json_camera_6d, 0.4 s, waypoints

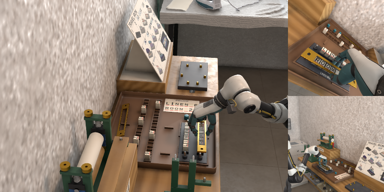R 215 134 1554, -2 84 54, -99 -9 11, 27, tips 15 25 125, 24 66 126, 7 67 125, -11 43 56, -22 42 51. Base. Camera 1874, -1 -84 -54
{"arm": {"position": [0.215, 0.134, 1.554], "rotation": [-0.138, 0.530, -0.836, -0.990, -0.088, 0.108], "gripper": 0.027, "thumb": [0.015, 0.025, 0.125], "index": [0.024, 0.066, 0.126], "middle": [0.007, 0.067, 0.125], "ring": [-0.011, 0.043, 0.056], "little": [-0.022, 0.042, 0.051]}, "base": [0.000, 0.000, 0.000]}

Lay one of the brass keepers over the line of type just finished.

{"arm": {"position": [0.213, 0.134, 1.553], "rotation": [-0.138, 0.532, -0.835, -0.990, -0.093, 0.104], "gripper": 0.012, "thumb": [0.017, 0.046, 0.119], "index": [0.022, 0.055, 0.123], "middle": [0.006, 0.058, 0.122], "ring": [-0.010, 0.042, 0.056], "little": [-0.021, 0.041, 0.051]}, "base": [0.000, 0.000, 0.000]}
